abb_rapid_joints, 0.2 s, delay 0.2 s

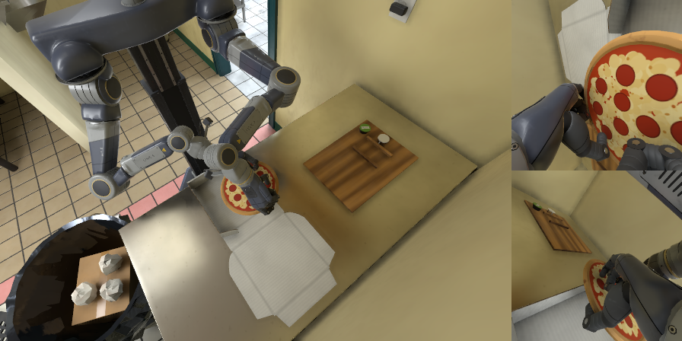R joints 43 40 -93 118 10 -56 35, 443 37 986, 33 26 -90, 71 56 43, 34, tips 17 13 109, 15 80 110, 6 44 74, -10 40 66, -21 39 59. L joints 2 79 -86 69 43 -97 18, 560 50 988, 0 72 -69, -82 40 42, 34, tips 16 -14 110, 15 -81 110, 7 -44 74, -10 -40 66, -22 -39 59. Torso joints 621. Base. Camera 805 -145 1666, -44 26 -86, 59 80 -6
T_ROB_R: MoveAbsJ [42.7,39.6,-92.8,118.2,9.9,-55.6,35.0], vmax, fine, tool0;
T_ROB_R: g_MoveTo 34.5;
T_ROB_R: Set_thumb [17.4,12.6,109.2];
T_ROB_R: Set_index [15.2,80.4,110.0];
T_ROB_R: Set_middle [6.0,43.8,74.1];
T_ROB_R: Set_ring [-9.7,40.1,65.8];
T_ROB_R: Set_little [-21.2,39.1,59.4];
T_ROB_L: MoveAbsJ [1.8,79.4,-85.8,69.3,42.5,-96.9,17.5], vmax, fine, tool0;
T_ROB_L: g_MoveTo 33.9;
T_ROB_L: Set_thumb [15.5,-13.5,109.6];
T_ROB_L: Set_index [15.1,-81.2,110.2];
T_ROB_L: Set_middle [6.6,-43.7,74.4];
T_ROB_L: Set_ring [-9.8,-40.3,65.8];
T_ROB_L: Set_little [-21.5,-39.2,59.4];
Set_torso [621.4];
Set_base [0.0,0.0,0.0];

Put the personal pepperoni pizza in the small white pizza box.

T_ROB_R: MoveAbsJ [64.6,40.8,-108.9,122.4,11.4,-46.9,31.0], vmax, fine, tool0;
T_ROB_R: g_MoveTo 32.4;
T_ROB_R: Set_thumb [14.9,14.7,108.5];
T_ROB_R: Set_index [15.2,81.2,110.4];
T_ROB_R: Set_middle [6.0,43.8,74.2];
T_ROB_R: Set_ring [-9.7,40.1,65.9];
T_ROB_R: Set_little [-21.1,39.2,59.8];
T_ROB_L: MoveAbsJ [-7.2,77.0,-86.4,63.6,41.5,-95.8,21.2], vmax, fine, tool0;
T_ROB_L: g_MoveTo 32.6;
T_ROB_L: Set_thumb [15.4,-13.4,109.6];
T_ROB_L: Set_index [14.0,-77.9,108.8];
T_ROB_L: Set_middle [5.7,-42.7,73.3];
T_ROB_L: Set_ring [-10.2,-40.1,66.6];
T_ROB_L: Set_little [-21.3,-39.2,59.5];
